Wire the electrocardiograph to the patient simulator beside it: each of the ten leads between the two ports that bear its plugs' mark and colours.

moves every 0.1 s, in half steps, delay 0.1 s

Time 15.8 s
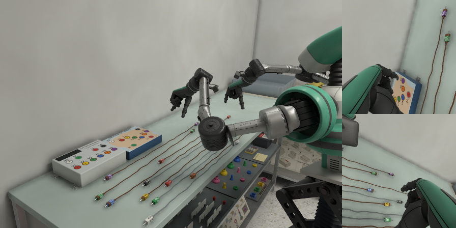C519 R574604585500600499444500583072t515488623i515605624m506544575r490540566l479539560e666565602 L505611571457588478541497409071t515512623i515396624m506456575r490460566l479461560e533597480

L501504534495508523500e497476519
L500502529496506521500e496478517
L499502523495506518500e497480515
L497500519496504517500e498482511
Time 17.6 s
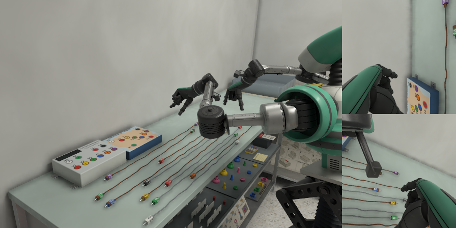C519 R572606582496599489445507583072t515488623i515605624m506544575r490540566l479539560e666567602 L503611580436573476535500406071t515512623i515396624m506456575r490460566l479461560e533590486

R481516459450510518500e513518509
R477508454441514521500e519518510
R477502451430518523500e521524511
R474488452421524525500e527528513
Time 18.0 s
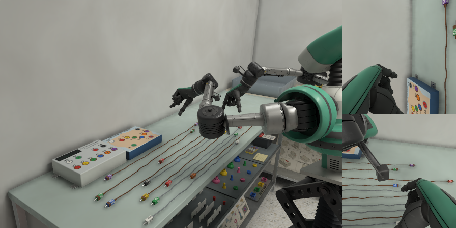C519 R567608571479583449450536579072t515488623i515605624m506544575r490540566l479539560e670571605 L503611580436573476535500406071t515512623i515396624m506456575r490460566l479461560e533590486

R471474457413530524500e530530513
R467458466403536525500e533532512
R466440487395544525500e536534511
R465428513389550523500e538536511
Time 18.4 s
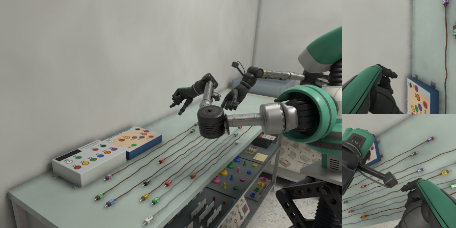C519 R560600563455540420457569558072t515488623i515605624m506544575r490540566l479539560e675575606 L503611580436573476535500406071t515512623i515396624m506456575r490460566l479461560e533590486

R467418547380556522500e541536510
R473418585374560520500e543538507
R483426625370564520500e544540505
R497444661368568519500e548538503
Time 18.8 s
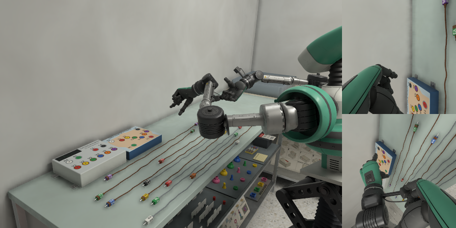C519 R553581575425468443459591503072t515488623i515605624m506544575r490540566l479539560e683582608 L503611580436573476535500406071t515512623i515396624m506456575r490460566l479461560e533590486

R517472693366572518500e549538501
R538498716367576520500
R561524724370578523500
R586540719380580526500
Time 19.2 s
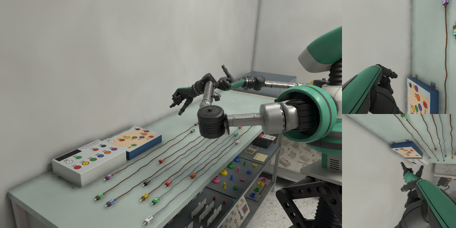C519 R557575619424444532436561453072t515488623i515605624m506544575r490540566l479539560e692589609 L503611580436573476535500406071t515512623i515396624m506456575r490460566l479461560e533590486

R605542705393580532500
R617538682406580534500
R625534659415580535500e520502499
R631532632425578534500e516492501
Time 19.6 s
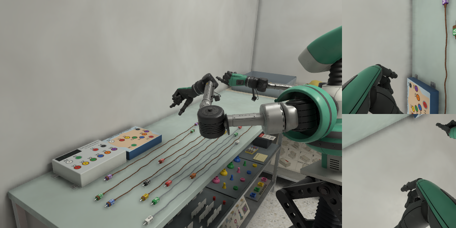C519 R583586666477488596403507477072t515488623i515605624m506544575r490540566l479539560e701592608 L503611580436573476535500406071t515512623i515396624m506456575r490460566l479461560e533590486

R634536602430576533500e513492502
R632540577437572530500e513492502
R624544552444568528500e512490500
R615544532449564524500e510494499
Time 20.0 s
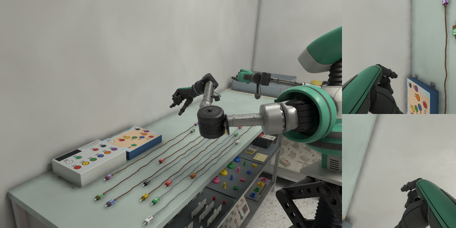C519 R611597683524533592405487529072t515488623i515605624m506544575r490540566l479539560e704590608 L503611580436573476535500406071t515512623i515396624m506456575r490460566l479461560e533590486

R606542514452560521500e507492500
R594540499457554518500e507494500
R579532492464548515500e504492501
R566528486469542511500e504494501
